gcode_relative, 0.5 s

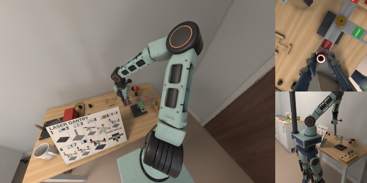R 463 19 200, 8 -8 -99, -71 -70 0, 27. Base. Camera -5 104 784, 65 -27 -71, -38 -93 0

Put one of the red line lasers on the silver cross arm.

G91 G1 X0.5 Y-0.6 Z-13.2 A0.0 B0.0 C0.0 S0.0
